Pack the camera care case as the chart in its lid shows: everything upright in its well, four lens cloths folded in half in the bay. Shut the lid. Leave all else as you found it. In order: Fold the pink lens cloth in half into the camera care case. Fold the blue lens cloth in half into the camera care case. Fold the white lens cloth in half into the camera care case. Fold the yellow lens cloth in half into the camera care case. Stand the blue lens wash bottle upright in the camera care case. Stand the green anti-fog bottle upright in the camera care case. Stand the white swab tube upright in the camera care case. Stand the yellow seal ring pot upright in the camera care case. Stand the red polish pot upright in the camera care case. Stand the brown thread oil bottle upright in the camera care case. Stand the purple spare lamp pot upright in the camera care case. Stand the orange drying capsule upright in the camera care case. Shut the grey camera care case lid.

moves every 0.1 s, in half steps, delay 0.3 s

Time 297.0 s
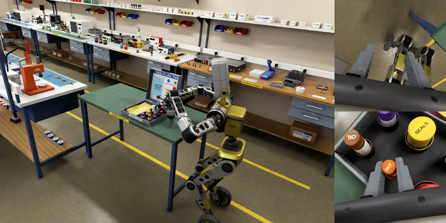C527 R482751721435575487481500598019e585697753 L515702591500600500517500598051e541680532

hold
R503500501500500500514
hold
hold
hold
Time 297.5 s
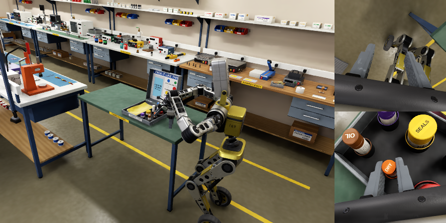C527 R482751721435575487481500598021e585698753 L515702591500600500517500598051e541680532

R500498500
R504492500
R512484501
R520470506
R527462507
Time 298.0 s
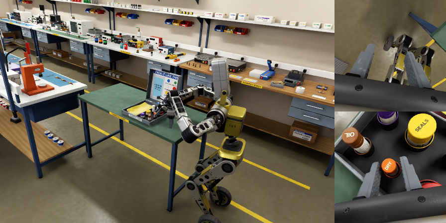C527 R483751721435575487481500598033e585698753 L515702591500600500517500598051e541680532

R531458506
R535456504499500498503
R543452503499506498500e534466517
R553448500500512496508e536464517
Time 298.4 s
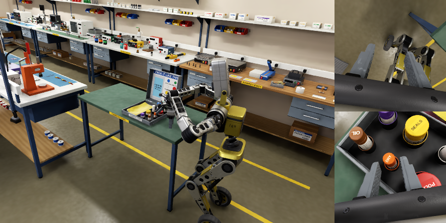C527 R488744722435575487481500598033e589695756 L515702591500600500517500598051e541680532

R565442497499518494500e541468517
R573436496499524494508e542464514
R578434493499528492500e540458510
R580434492500530491509
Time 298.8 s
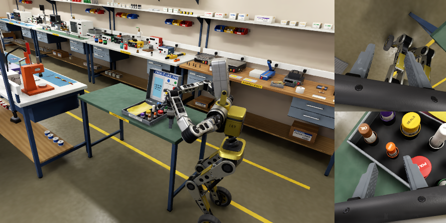C527 R498733723436577491487500599044e597689760 L515702591500600500517500598051e541680532

R580436492500532491500
R578440493500532489506
R570446495498530490500
R560454492499526492503
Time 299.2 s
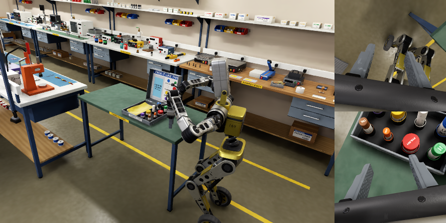C527 R515719721440580504508501600061e605681762 L515702591500600500517500598051e541680532

R543468494499518494500
R527480497500512496500
R513492499
hold
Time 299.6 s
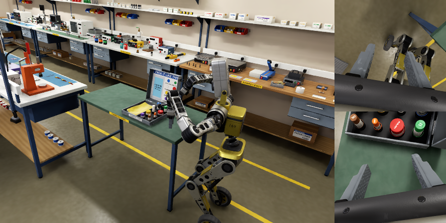C527 R530708720446583515528500596070e610674762 L515702591500600500517500598051e541680532

hold
hold
R502498504501502502500
R501498508501502506500
R503496516502502510500
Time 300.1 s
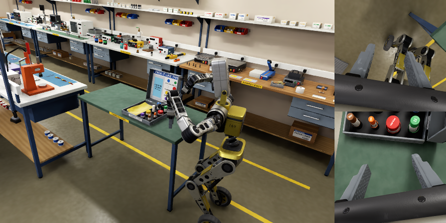C527 R532706720448584517532500595070e610672761 L515702591500600500517500598051e541680532

R504496524505502515503e533508509
R506494532505504520500e545512512
R508492538504504524505
R509490544506506528500
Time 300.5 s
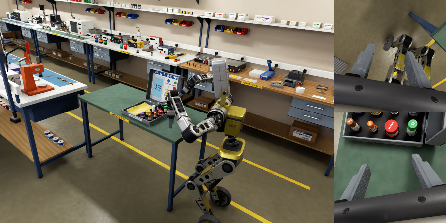C527 R532706722444581519533500594070e612673762 L515702591500600500517500598051e541680532

R509490549508506532500
R511490552509506533500
R513488553509506533504
R513488553509508535500
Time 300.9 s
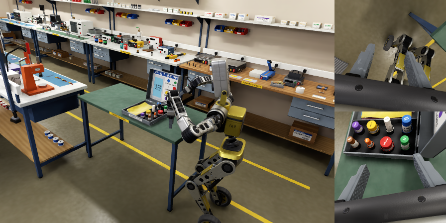C527 R534704731430567525536503593075e623677765 L515702591500600500517500598051e541680532

R514486555509508535500
R514486555509506535500
R516486554509506535504
R515486552509506533500
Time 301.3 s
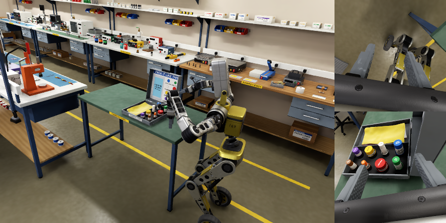C527 R537701743417545533540507591079e639686766 L515702591500600500517500598051e541680532

R515486548508506532500
R514488544507506530500
R514490540505506526500
R511490534505504522500
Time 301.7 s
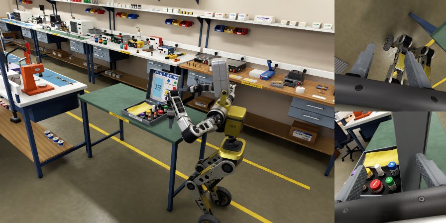C527 R540698754410520539542511590083e654693763 L515702591500600500517500598051e541680532

R508492527506504517503
R506494517504502514500
R505498511501502508500
R502500505502502504500
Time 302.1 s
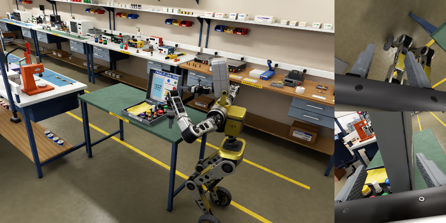C527 R543696762410502543542515589083e661696760 L515702591500600500517500598051e541680532

hold
hold
hold
hold
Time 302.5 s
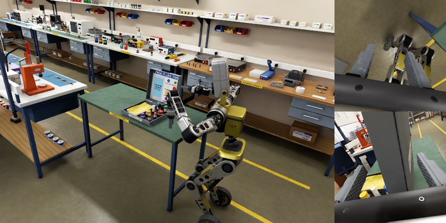C527 R544696764410497544543516589086e663696759 L515702591500600500517500598051e541680532

hold
R495498502500500500497
R487498506500500500494
R479498512
R474500514500500500494
R467500515
R465498516500500500496
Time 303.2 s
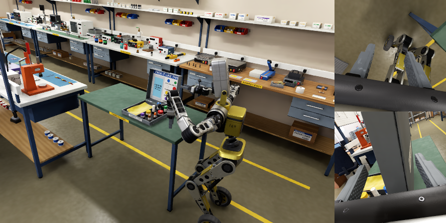C527 R542695765410497544543516589080e661696760 L515702591500600500517500598051e541680532

R465498516
R470498516
R479498512
R485500507
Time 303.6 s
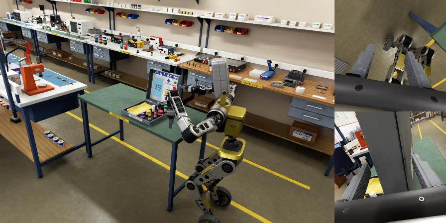C527 R535695768410497544543516589070e655695763 L515702591500600500517500598051e541680532

R493500503
R498500501500500500497
hold
hold
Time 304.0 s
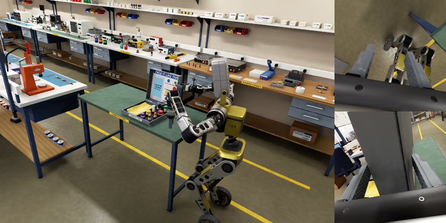C527 R530695771410497544543516589070e650694764 L515702591500600500517500598051e541680532

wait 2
R499500498
R497500499502500499497
R496498495504500498500
R493496490505500496500
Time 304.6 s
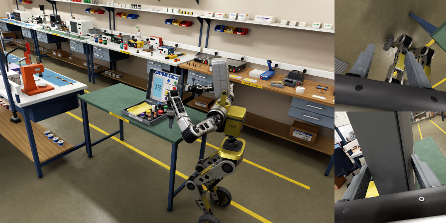C527 R530695771410497544543516589067e649694765 L515702591500600500517500598051e541680532

R488496483506498495500
R487494482508498494500
R485496481508500494500e479488503
R483494477509500491500e476482504
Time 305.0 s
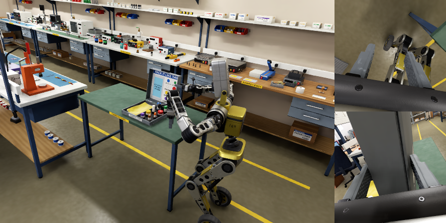C527 R529694770410497544543513589064e648694765 L515702591500600500517500598051e541680532

R480494474511500491500e469486505
R479496472513500490500
R477496469515500489500
R474496466517500488500
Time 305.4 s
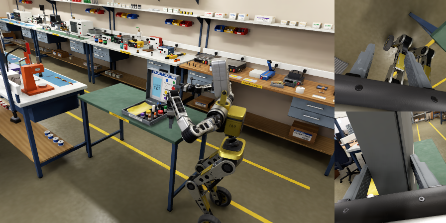C527 R526693765410499543543504590064e644691766 L515702591500600500517500598051e541680532

R473498464518500487500
R472502462518500485500
R469504461518500485500
R468506459519500485500
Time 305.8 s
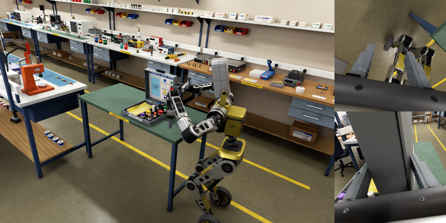C527 R520693758410502544543490590064e635689767 L515702591500600500517500598051e541680532

R468510458521500484500e439476492
R467512456521500484500e438474489
R465514457521500484500e436478485
R465518457521500484500e434482481
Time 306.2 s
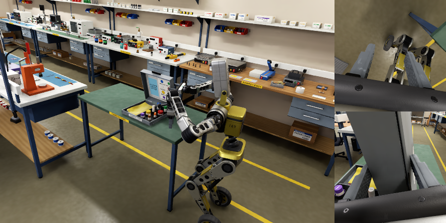C527 R514694750410506544541472587064e624685767 L515702591500600500517500598051e541680532

R467522456521500484500e435482479
R468526458522500481500
R468528459522500481500
R468530459523500483500
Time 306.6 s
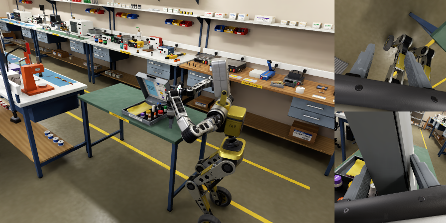C527 R506697740411510545536454581064e610680763 L515702591500600500517500598051e541680532

R469532461523500483500
R472534462521500484500e444492464
R474536466521500484500
R476536467521500484500
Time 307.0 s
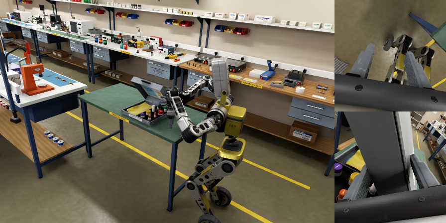C527 R499703731413513547529436571064e596678757 L515702591500600500517500598051e541680532

R477538469519500485500
R479540472519500485500
R480540474519500485500
R483538477518500485500e465504466
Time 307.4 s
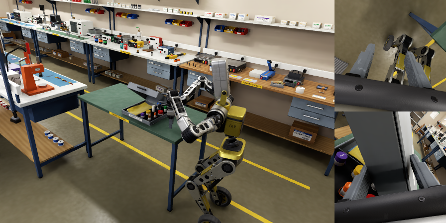C527 R493711724415516550520422559064e584677750 L515702591500600500517500598051e541680532

R485536481516500486500
R487534482517500488500
R488534483515500489500
R490532487513500490500
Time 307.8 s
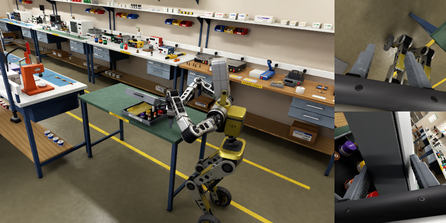C527 R489719719417518552512414549064e575679742 L515702591500600500517500598051e541680532

R492528488511500491500
R493526490511500491500
R494522492510498493500
R495520494508500494500
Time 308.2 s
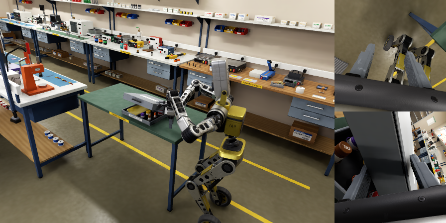C527 R486728715419520555503407538064e570682736 L515702591500600500517500598051e541680532

R498516495506500495500
R498512496505500496500e492500488
R499508498
R499504498
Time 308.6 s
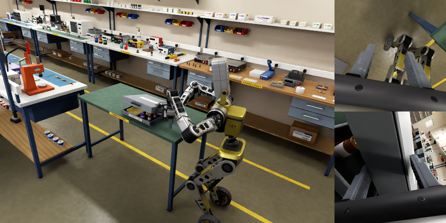C527 R485732713420520556498405531064e567685733 L515702591500600500517500598051e541680532

hold
hold
R500498500
hold
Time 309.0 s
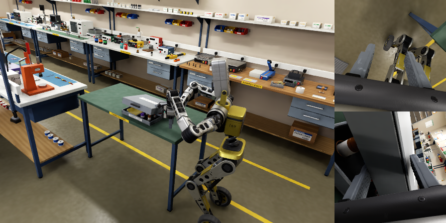C527 R485734713420520557496404529064e566685731 L515702591500600500517500598051e541680532

R500498500502500499500
R500500500
R500502500
R501506497502500499500
R500508496503500497500
R502512495505500496500
R501514493506500495500
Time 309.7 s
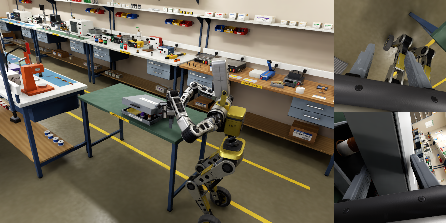C527 R485734713420520557496404528064e566685731 L515702591500600500517500598051e541680532

R501514493506500495500
R501514493506500495500
R501514493506500495500
R502514495506500495500
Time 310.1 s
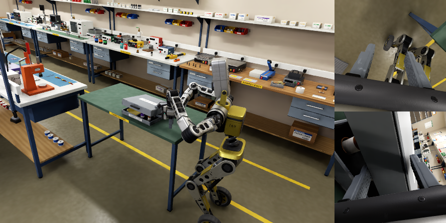C527 R485737712421521557493403525064e564686729 L515702591500600500517500598051e541680532

R503512497505500498500
R503510497504500498500
R501506497
R501502497502500499500
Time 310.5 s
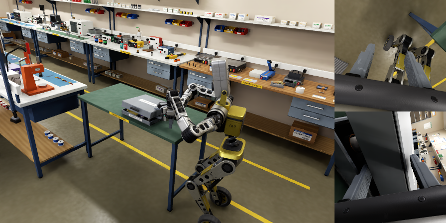C527 R485740710422521558489403521064e563688727 L515702591500600500517500598051e541680532

R501500497
R503498497
R505498496
R506498495
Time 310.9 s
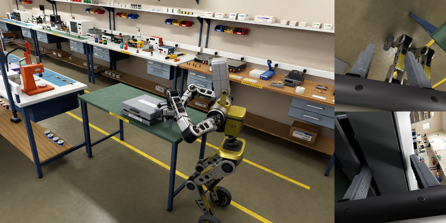C527 R485742710422521559488402518064e562689726 L515702591500600500517500598051e541680532

R506498495
R506498495
R506498495
R506498495
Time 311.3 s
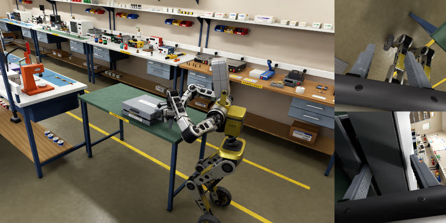C527 R486742709422520559488402518064e562689726 L515702591500600500517500598051e541680532

R508498494e498492495
R508496494
R510498493
R510500493
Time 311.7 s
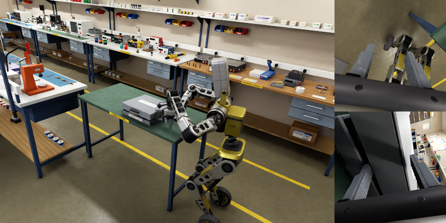C527 R487742708422521559488402518064e562689726 L515702591500600500517500598051e541680532

R506500495
R504500498
hold
hold
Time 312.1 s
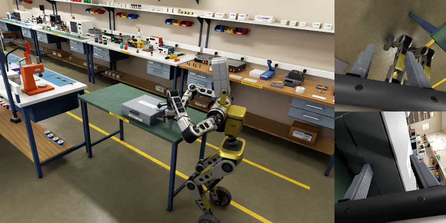C527 R489741707422520559488402518064e562688725 L515702591500600500517500598051e541679532

R508494494500500500504
R521486488500500500509
R531478481
R538474476500500500506
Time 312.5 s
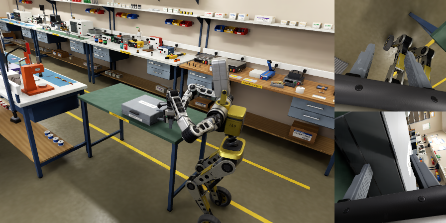C527 R490741706422520559488402518064e562688725 L515702591500600500517500598051e541679532

R545470473
R547468472500500500506e502476495
R545470473
R543470474500500500504
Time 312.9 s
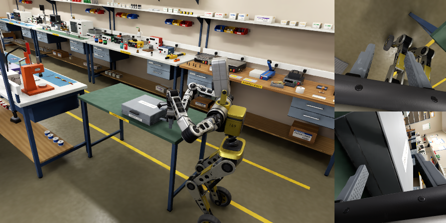C527 R495738703422521559488402518079e563686726 L515702591500600500517500598051e541679532

R538474476
R531480481
R520486486
R512490492
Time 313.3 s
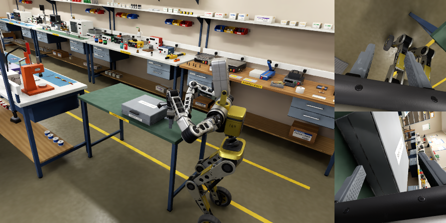C527 R506730697422521558488402518089e563681725 L515702591500600500517500598051e541680532

R507496497
R502500499
hold
hold
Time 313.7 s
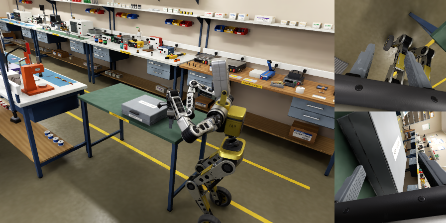C527 R511727694422521558488402518089e563680724 L515702591500600500517500598051e541680532

hold
hold
hold
hold
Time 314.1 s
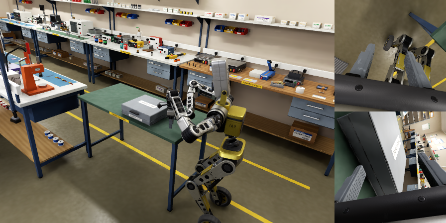C527 R511727693422521559488402518089e563680724 L515702591500600500517500598051e541680532

hold
hold
hold
hold
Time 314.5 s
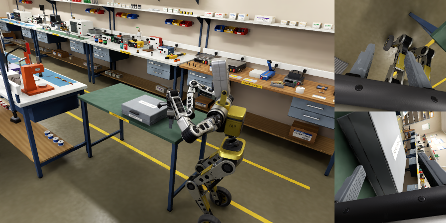C527 R511727693422521559488402518089e563680724 L515702591500600500517500598051e541680532

done
